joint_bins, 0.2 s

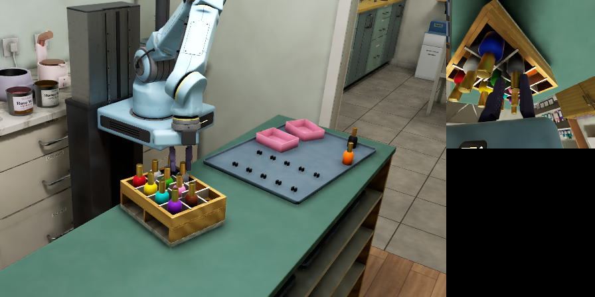R joints 19 43 -36 97 27 46 -43, 485 -386 994, 15 -13 -98, 68 73 0, 26. Torso joints 580. Base. Camera 1105 -1252 1524, -47 78 -41, 84 54 7

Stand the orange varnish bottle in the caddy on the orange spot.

127 127 127 128 126 130 128 92 128 128 128 128
